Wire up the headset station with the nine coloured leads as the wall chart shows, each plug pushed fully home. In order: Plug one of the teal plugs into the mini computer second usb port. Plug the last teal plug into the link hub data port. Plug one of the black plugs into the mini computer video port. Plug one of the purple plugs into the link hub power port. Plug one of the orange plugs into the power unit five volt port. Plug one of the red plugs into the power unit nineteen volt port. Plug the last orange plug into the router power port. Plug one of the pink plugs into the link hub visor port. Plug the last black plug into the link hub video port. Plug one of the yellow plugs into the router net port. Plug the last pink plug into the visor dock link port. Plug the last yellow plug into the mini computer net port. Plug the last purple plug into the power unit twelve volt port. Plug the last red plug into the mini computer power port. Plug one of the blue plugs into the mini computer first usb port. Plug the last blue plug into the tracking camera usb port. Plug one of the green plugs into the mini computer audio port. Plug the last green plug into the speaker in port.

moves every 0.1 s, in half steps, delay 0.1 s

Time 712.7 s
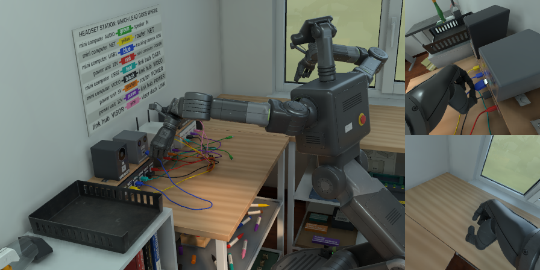C523 R600662795460591508520500598006t518532607i518563607m507544574r490540566l479539559e688640784 L439701681469594514534497594000t516462607i519448609m507455563r490457557l478459552e488631629

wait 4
L500498500
L498498500
L498500500
L498500498
L498500498
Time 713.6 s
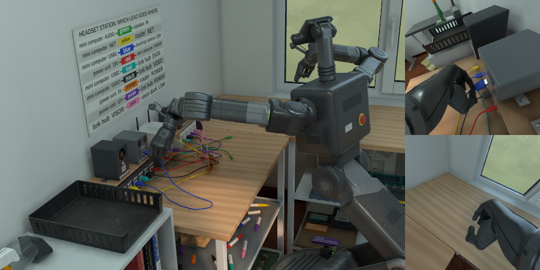C523 R600662795460591508520500598006t518532607i518563607m507544574r490540566l479539559e688640784 L439701681469594514534497594000t516462607i519448609m507455563r490457557l478459552e488631629

L498500498
L498500498
L498500498
L498500498
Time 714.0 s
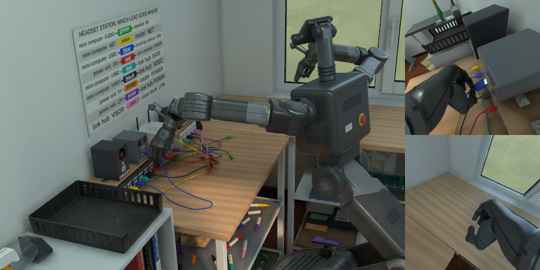C523 R600662795460591508520500598006t518532607i518563607m507544574r490540566l479539559e688640784 L438702681469594514534497594000t516462607i519448609m507455563r490457557l478459552e487631629

Lt504483489i504516488m500500499r499500499l500499499
Lt504480487i504518485
L500496500t505477484i505521482
Lt504480487i504518485
